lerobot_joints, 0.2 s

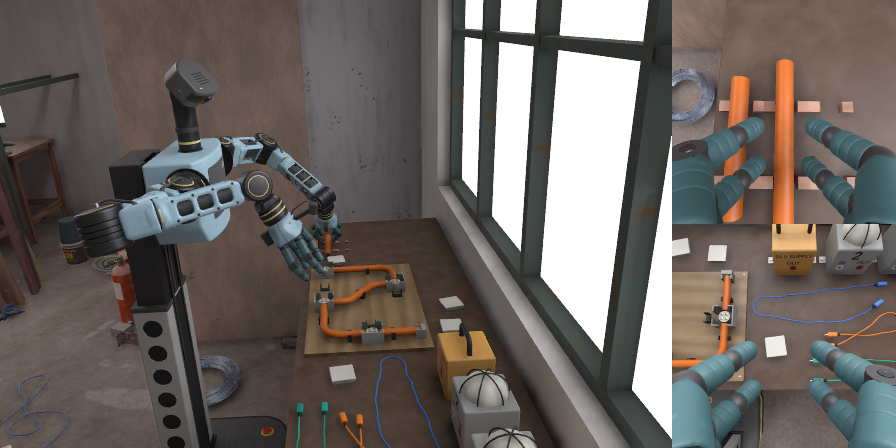R joints 76 112 -63 137 -89 70 -61, 388 -384 320, 49 1 -87, 0 -100 0, 42, tips 19 -29 131, 19 29 131, -19 29 131, -19 -28 131. L joints 72 71 -107 104 -129 80 47, 396 460 50, 0 50 -86, 100 0 0, 32, tips 19 24 130, 19 -24 130, -19 -23 130, -19 23 130. Torso joints 775. Base. Camera 469 -1490 832, -2 94 -35, 100 0 -6
{"right_j1.pos": 76.3, "right_j2.pos": 111.5, "right_j3.pos": -62.8, "right_j4.pos": 137.1, "right_j5.pos": -89.5, "right_j6.pos": 70.1, "right_j7.pos": -61.0, "right_grip.pos": 37, "right_thumb_x.pos": 18.6, "right_thumb_y.pos": -28.9, "right_thumb_z.pos": 131.4, "right_index_x.pos": 18.6, "right_index_y.pos": 29.1, "right_index_z.pos": 131.2, "right_middle_x.pos": -18.6, "right_middle_y.pos": 28.8, "right_middle_z.pos": 131.1, "right_ring_x.pos": -18.6, "right_ring_y.pos": -28.4, "right_ring_z.pos": 131.0, "left_j1.pos": 72.3, "left_j2.pos": 71.3, "left_j3.pos": -106.6, "left_j4.pos": 104.4, "left_j5.pos": -129.1, "left_j6.pos": 80.4, "left_j7.pos": 46.6, "left_grip.pos": 28, "left_thumb_x.pos": 18.6, "left_thumb_y.pos": 24.4, "left_thumb_z.pos": 130.5, "left_index_x.pos": 18.6, "left_index_y.pos": -23.6, "left_index_z.pos": 130.4, "left_middle_x.pos": -18.6, "left_middle_y.pos": -23.5, "left_middle_z.pos": 130.1, "left_ring_x.pos": -18.6, "left_ring_y.pos": 22.9, "left_ring_z.pos": 130.3, "t1.pos": 775.3, "forward.pos": 0.0, "left.pos": 0.0, "turn_left.pos": 0.0}

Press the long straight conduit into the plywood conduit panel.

{"right_j1.pos": 76.3, "right_j2.pos": 111.6, "right_j3.pos": -62.9, "right_j4.pos": 137.2, "right_j5.pos": -89.5, "right_j6.pos": 70.0, "right_j7.pos": -61.1, "right_grip.pos": 38, "right_thumb_x.pos": 18.6, "right_thumb_y.pos": -28.7, "right_thumb_z.pos": 131.3, "right_index_x.pos": 18.6, "right_index_y.pos": 29.0, "right_index_z.pos": 131.2, "right_middle_x.pos": -18.6, "right_middle_y.pos": 27.9, "right_middle_z.pos": 130.4, "right_ring_x.pos": -18.6, "right_ring_y.pos": -28.8, "right_ring_z.pos": 131.1, "left_j1.pos": 71.5, "left_j2.pos": 69.8, "left_j3.pos": -108.4, "left_j4.pos": 102.3, "left_j5.pos": -129.6, "left_j6.pos": 77.6, "left_j7.pos": 47.9, "left_grip.pos": 29, "left_thumb_x.pos": 18.6, "left_thumb_y.pos": 25.5, "left_thumb_z.pos": 131.3, "left_index_x.pos": 18.6, "left_index_y.pos": -25.5, "left_index_z.pos": 131.3, "left_middle_x.pos": -18.6, "left_middle_y.pos": -25.5, "left_middle_z.pos": 131.0, "left_ring_x.pos": -18.6, "left_ring_y.pos": 25.9, "left_ring_z.pos": 131.3, "t1.pos": 775.6, "forward.pos": 0.2, "left.pos": 0.1, "turn_left.pos": 0.0}
